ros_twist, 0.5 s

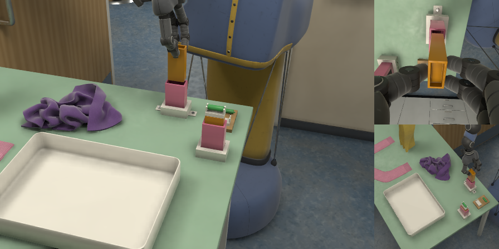R 507 36 215, -7 22 -97, -97 -25 1, 19, tips 0 -21 176, 15 20 178, -15 20 178. Camera 1507 603 803, -71 -38 -60, -48 88 2

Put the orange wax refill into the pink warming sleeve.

twist: {linear: {x: -0.001, y: -0.001, z: -0.061}, angular: {x: 0.00, y: 0.00, z: 0.00}}
gripper: {position: 0.004}
thumb: {thumb_x: 0.000, thumb_y: 0.000, thumb_z: 0.000}
index: {index_x: 0.000, index_y: 0.000, index_z: 0.000}
middle: {middle_x: 0.000, middle_y: 0.000, middle_z: 0.000}
